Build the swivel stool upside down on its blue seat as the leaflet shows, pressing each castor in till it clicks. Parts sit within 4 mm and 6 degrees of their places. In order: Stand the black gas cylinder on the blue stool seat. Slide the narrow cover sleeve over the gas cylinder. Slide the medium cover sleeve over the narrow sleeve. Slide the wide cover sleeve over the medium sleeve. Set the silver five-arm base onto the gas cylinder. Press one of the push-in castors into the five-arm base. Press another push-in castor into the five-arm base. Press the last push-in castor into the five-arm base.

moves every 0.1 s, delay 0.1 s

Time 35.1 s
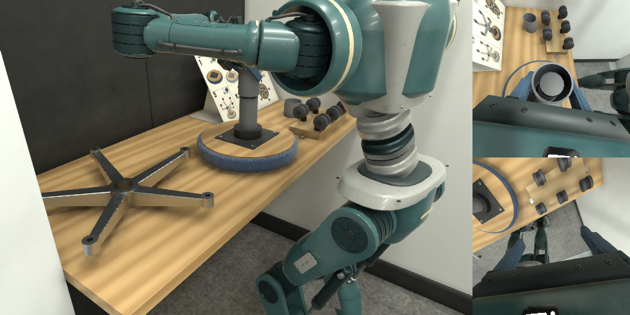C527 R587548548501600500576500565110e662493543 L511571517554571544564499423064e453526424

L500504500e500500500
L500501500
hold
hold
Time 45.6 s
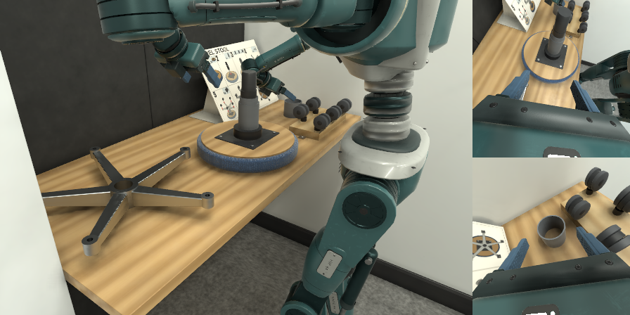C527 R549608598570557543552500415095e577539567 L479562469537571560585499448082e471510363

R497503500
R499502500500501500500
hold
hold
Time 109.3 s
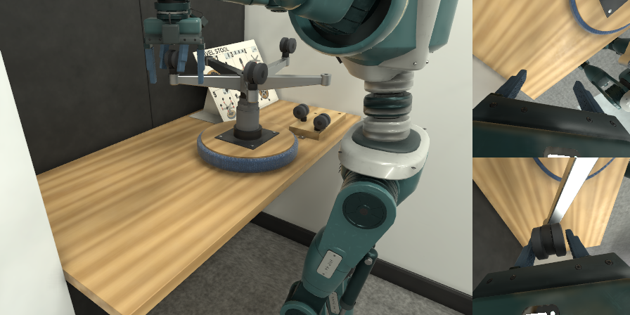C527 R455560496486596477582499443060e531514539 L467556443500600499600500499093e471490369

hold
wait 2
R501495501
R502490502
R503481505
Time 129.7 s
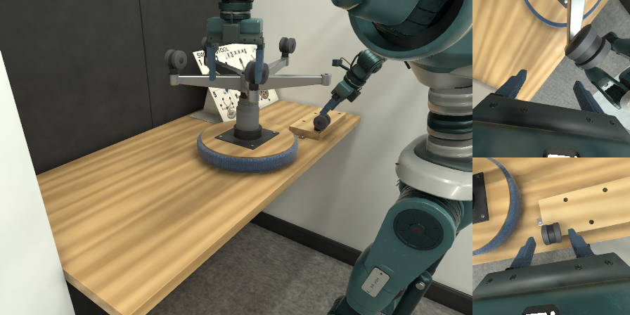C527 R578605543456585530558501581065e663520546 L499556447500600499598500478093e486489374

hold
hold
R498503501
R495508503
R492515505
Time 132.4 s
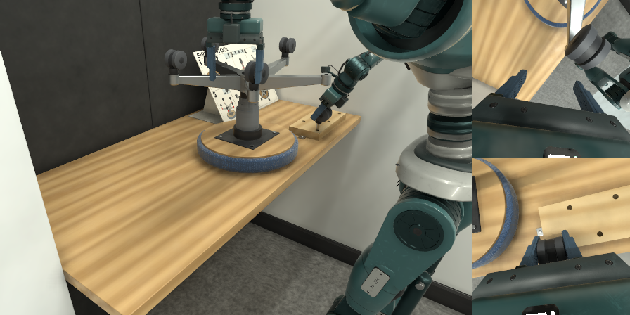C527 R570610548456585530558501581041e654524548 L499556447500600499598500478093e486489374

R498462489500490500500
R495461484500484499500e512478499
R493461478500478499500
R492461472500474499500
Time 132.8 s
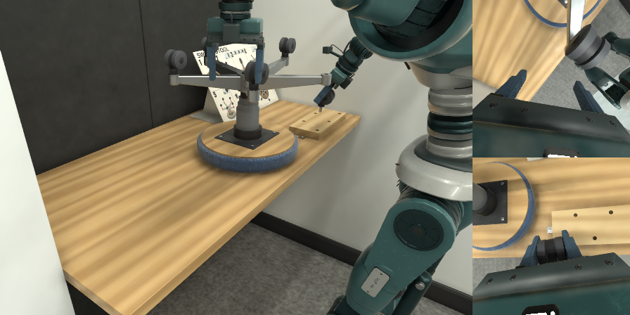C527 R569593543451585522541501591041e661515547 L499556447500600499598500478093e486489374

R492461469500471499500
R492460469500470499500
R492459468500471499500
R492457468501473499500
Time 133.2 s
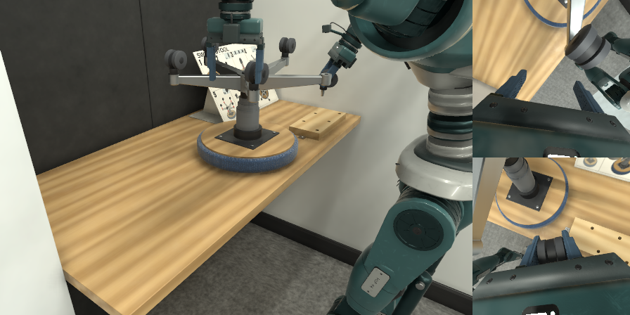C527 R566575529448585499499500600041e664508546 L499556447500600499598500478093e486489374

R492455467500474499500
R492454466500474499500e485479503
R493455465500475499500
R493458466500476499500
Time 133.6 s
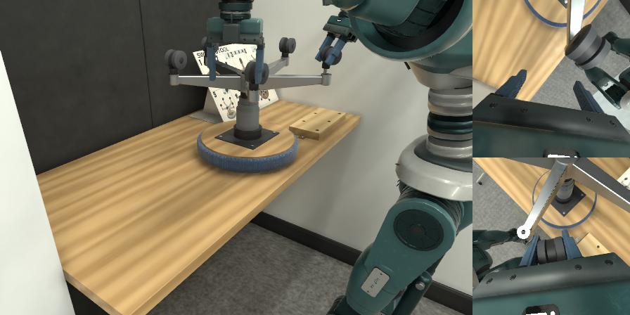C527 R563555514453586480459499591041e661500547 L499556447500600499598500478093e486489374

R494471468500476499500
R495485470500477499500
R496499475499479499500
R497508481499483499500
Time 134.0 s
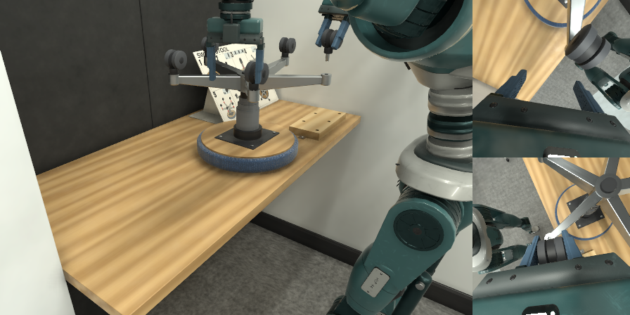C527 R561544500464586465430500571041e651494549 L499556447500600499598500478093e486489374

R498510487500488500500
R499507492500493500500
R500504497500497500500
R500501500
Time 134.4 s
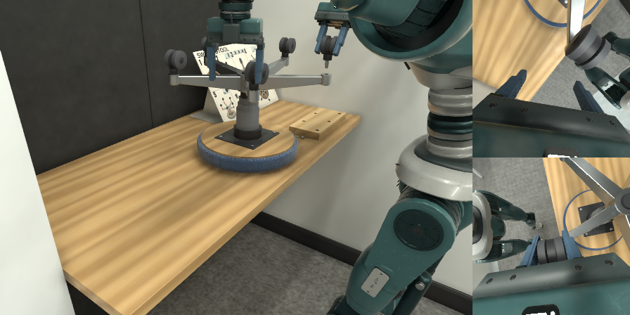C527 R560548495471586459419501559041e644495550 L499556447500600499598500478093e486489374

hold
hold
R501502501
R502504503
R502505503e504499500
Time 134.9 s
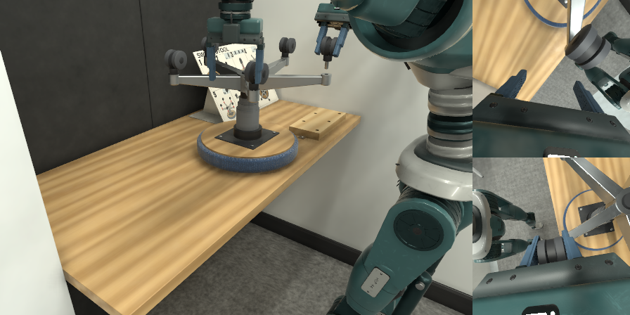C527 R560548495471586459419501559041e644496550 L499556447500600499598500478093e486489374

R502506503
R501506502
R500506501
R500506500
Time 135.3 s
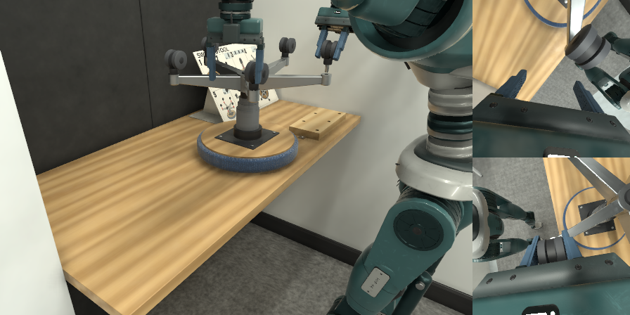C527 R561551496471586459419500559041e645496550 L499556447500600499598500478093e486489374

R500507500
R500508500
R500508500
R500505500
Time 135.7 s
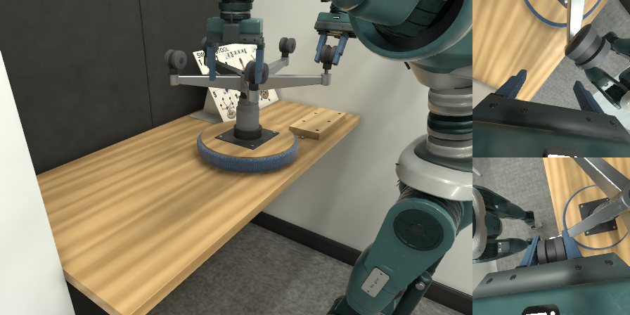C527 R561554496471586459419501559041e644497550 L499556447500600499598500478093e486489374

hold
R500500500
hold
R500501499
R500504498500501500500
R500508497501502501500
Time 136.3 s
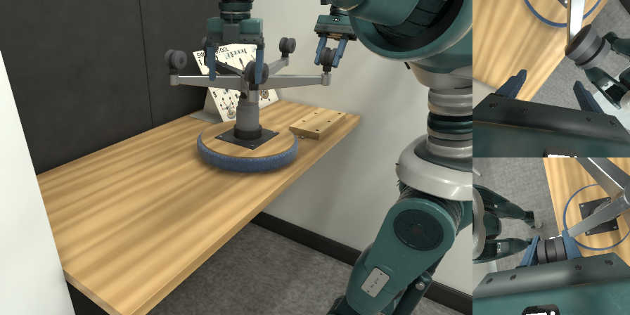C527 R561556496471586459419501559041e644498550 L499556447500600499598500478093e486489374

R502510497501501502500
R504511498501500503500
R505512499501500503500
R504512499501500503500
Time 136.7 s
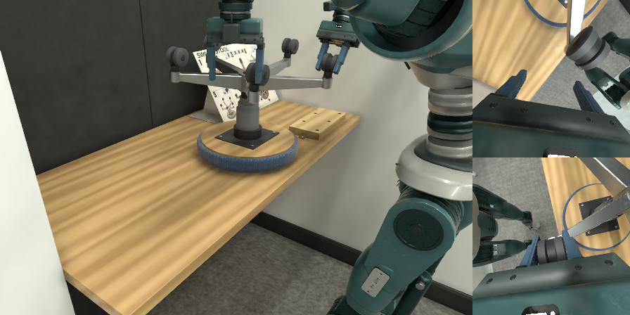C527 R562560495467586461420497560041e645500550 L499556447500600499598500478093e486489374

R503513500
R503514500500500501500
R503515500
R503515500
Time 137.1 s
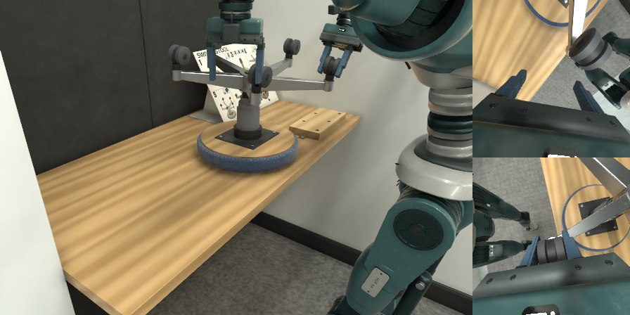C527 R563561494464585462420493560041e648501550 L499556447500600499598500478093e486489374

R502515500
hold
hold
R500509501e497500500
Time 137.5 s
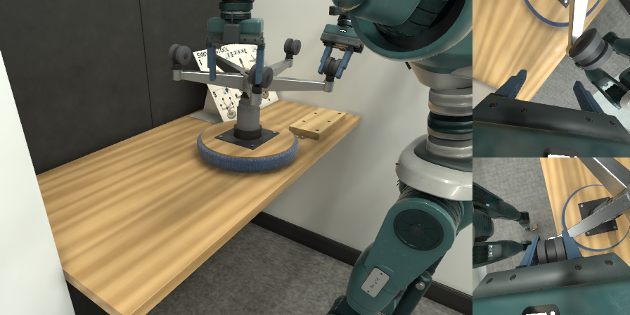C527 R563562494464585462420493560041e648502550 L499556447500600499598500478093e486489375

R498504501499500498500
R496497502498500496500
R493491503498501496500
R493489502498501496500
